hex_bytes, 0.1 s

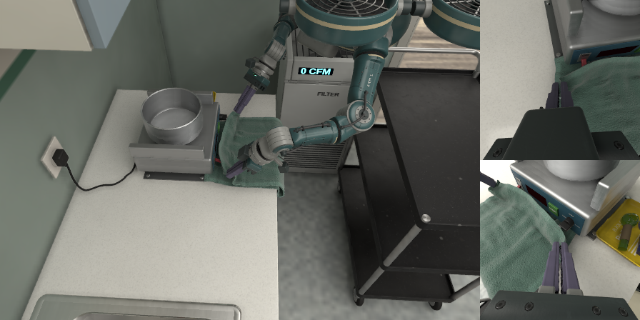R -8 827 874, -54 68 -50, -61 10 79, 2. L -30 826 600, -55 82 15, 16 -8 98, 3. Camera 1796, 0 79 62, 100 0 0

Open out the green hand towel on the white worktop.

800800800800800800EEA800800800800800800EE0
